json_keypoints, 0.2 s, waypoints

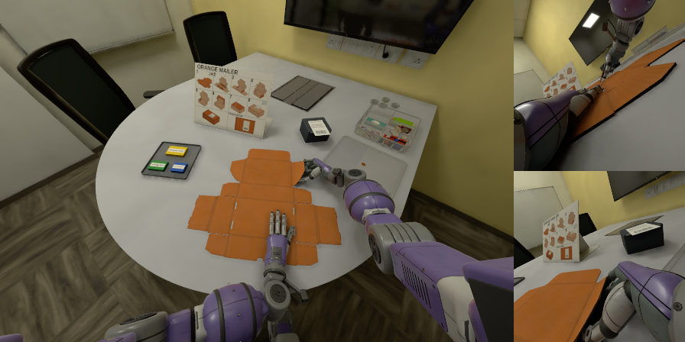R 575 -244 763, 16 78 -60, 98 -18 3, 51, tips 16 2 124, 15 92 125, 6 43 75, -10 40 66. L 315 -109 693, 45 -12 -88, -87 17 -47, 30, tips 56 -104 74, 27 -144 96, 4 -154 101, -18 -146 96. Base. Head -6 52. Camera 135 -7 1361, 61 -7 -79, -11 -99 0
{"right": {"points": [556.1, -337.8, 834.8, 540.5, -237.4, 761.8, 609.9, -250.0, 763.7], "thumb": [16.1, 1.9, 124.1], "index": [15.0, 91.5, 125.1], "middle": [6.0, 43.4, 74.5], "ring": [-9.9, 40.3, 66.1]}, "left": {"points": [260.8, -94.4, 799.4, 293.0, -104.8, 681.5, 336.5, -113.5, 704.9], "thumb": [55.6, -104.1, 74.3], "index": [26.9, -144.2, 96.0], "middle": [4.1, -154.3, 100.9], "ring": [-17.6, -146.3, 96.2]}, "base": [0.0, 0.0, 0.000], "head": [-0.105, 0.908]}

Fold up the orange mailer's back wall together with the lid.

{"right": {"points": [549.6, -336.2, 834.0, 544.0, -233.6, 762.8, 611.8, -246.0, 773.8], "thumb": [14.6, 2.0, 124.1], "index": [14.8, 91.8, 124.9], "middle": [6.3, 43.7, 75.5], "ring": [-9.9, 40.2, 65.5]}, "left": {"points": [261.3, -94.3, 786.6, 293.2, -101.0, 668.5, 336.1, -110.4, 691.0], "thumb": [57.3, -102.5, 76.0], "index": [26.4, -142.6, 98.1], "middle": [5.3, -150.5, 104.6], "ring": [-16.5, -143.4, 99.1]}, "base": [0.0, 0.1, 0.000], "head": [-0.105, 0.893]}
